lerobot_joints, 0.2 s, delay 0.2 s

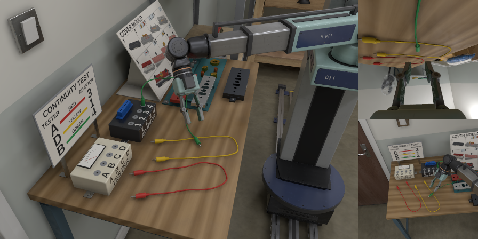R joints 59 88 127 111 42 -94 -97, 529 -501 80, 52 42 -74, -63 78 0, 34. Torso joints 627. Base. Camera 1261 -314 661, -75 -24 -61, -30 95 -1
{"j1.pos": 58.9, "j2.pos": 88.5, "j3.pos": 126.6, "j4.pos": 110.5, "j5.pos": 41.9, "j6.pos": -93.9, "j7.pos": -96.9, "grip.pos": 35, "t1.pos": 627.0, "forward.pos": 0.0, "left.pos": 0.0, "turn_left.pos": 0.0}

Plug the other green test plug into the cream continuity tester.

{"j1.pos": 57.5, "j2.pos": 84.7, "j3.pos": 126.5, "j4.pos": 110.6, "j5.pos": 42.0, "j6.pos": -89.9, "j7.pos": -98.1, "grip.pos": 35, "t1.pos": 627.0, "forward.pos": 0.0, "left.pos": 0.0, "turn_left.pos": 0.0}
